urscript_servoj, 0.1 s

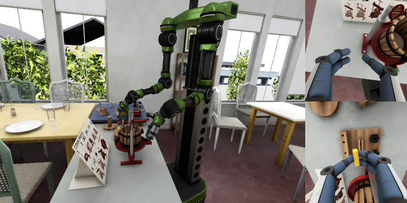R joints -4 -7 88 -25 -43 -147, 477 -230 870, 3 -6 -100, -95 30 -5, 7, tips 0 -12 145, 12 12 147, -12 13 146. L joints 14 -9 98 46 -89 46, 480 208 942, 48 -11 -87, -31 -95 -5, 27, tips 0 23 145, 12 -22 147, -12 -21 146. Torso joints 819. Base. Camera 900 920 1386, -51 -82 -27, -86 51 5
servoj([-0.0770, -0.1243, 1.5285, -0.4291, -0.7508, -2.5625]) # right
rq_move(240) # right
set_thumb([0.000, -0.012, 0.145]) # right
set_index([0.012, 0.012, 0.147]) # right
set_middle([-0.012, 0.013, 0.146]) # right
servoj([0.2444, -0.1519, 1.7037, 0.7942, -1.5586, 0.7948]) # left
rq_move(199) # left
set_thumb([0.000, 0.023, 0.145]) # left
set_index([0.012, -0.022, 0.147]) # left
set_middle([-0.012, -0.021, 0.146]) # left
set_torso([0.819])
set_base([0.000, 0.000, 0.0000])

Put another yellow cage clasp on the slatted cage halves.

servoj([-0.2449, -0.2807, 1.7334, -0.5608, -0.7667, -2.3078]) # right
rq_move(255) # right
set_thumb([0.000, -0.003, 0.141]) # right
set_index([0.012, 0.004, 0.144]) # right
set_middle([-0.012, 0.007, 0.144]) # right
servoj([0.2434, -0.1493, 1.7002, 0.7940, -1.5577, 0.7954]) # left
set_index([0.012, -0.023, 0.146]) # left
set_middle([-0.012, -0.022, 0.146]) # left
set_base([0.000, 0.000, -0.0003])
